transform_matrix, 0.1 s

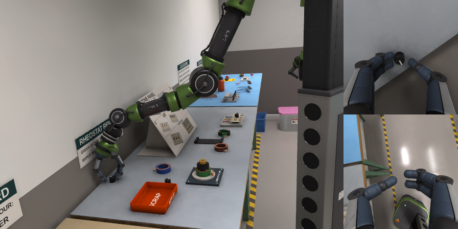R 341 -557 200, 31 -40 -86, -85 -52 -7, 13, tips 0 -16 130, 12 14 131, -12 14 130. L 391 683 22, 0 1 -100, 20 98 1, 30, tips 0 24 145, 12 -23 147, -12 -23 146. Base. Camera -673 1132 572, 78 -56 -28, -61 -79 -9
right matrix: 0.423 -0.852 0.308 0.341 -0.757 -0.520 -0.397 -0.557 0.498 -0.065 -0.865 0.200; gripper: 0.013; thumb: 0.000 -0.016 0.130; index: 0.012 0.014 0.131; middle: -0.012 0.014 0.130
left matrix: -0.980 0.200 -0.003 0.391 0.200 0.980 0.006 0.683 0.004 0.005 -1.000 0.022; gripper: 0.030; thumb: 0.000 0.024 0.145; index: 0.012 -0.023 0.147; middle: -0.012 -0.023 0.146
base: 0.000 0.000 0.000

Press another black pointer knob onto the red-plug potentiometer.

right matrix: 0.424 -0.852 0.308 0.341 -0.757 -0.520 -0.396 -0.557 0.497 -0.065 -0.865 0.200; index: 0.012 0.015 0.131
left matrix: -0.980 0.200 -0.003 0.389 0.200 0.980 0.006 0.683 0.004 0.005 -1.000 0.021; gripper: 0.021; thumb: 0.000 0.019 0.145; index: 0.012 -0.018 0.147; middle: -0.012 -0.019 0.146
